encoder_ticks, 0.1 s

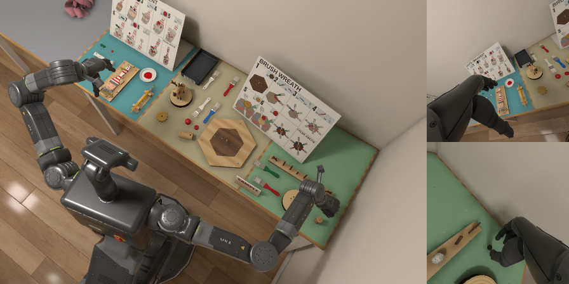R joints 96 93 -89 79 55 -78 77, 365 -752 40, 0 1 -100, 4 -100 -1, 13, tips 15 27 124, 15 67 125, 6 43 74, -10 40 66, -21 39 59. L joints 127 45 -59 107 -89 115 -120, 417 200 372, 0 0 -100, -100 0 0, 96, tips 15 12 123, 21 -106 124, 4 -106 125, -13 -107 122, -28 -104 102. Torso joints 179. Base. Camera -53 -426 1419, 35 14 -93, 37 -93 0
3141,3112,1037,2943,2675,1162,2930,13,15,27,124,15,67,125,6,43,74,-10,40,66,-21,39,59,3498,2565,1377,3270,1034,3358,686,96,15,12,123,21,-106,124,4,-106,125,-13,-107,122,-28,-104,102,179,0,0,2048

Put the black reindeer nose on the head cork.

3134,3112,1031,2945,2676,1171,2938,13,15,27,124,15,67,125,6,44,74,-10,40,66,-21,39,60,3498,2565,1377,3270,1034,3358,686,96,15,12,123,21,-106,124,4,-106,125,-13,-107,122,-28,-104,102,179,0,0,2048
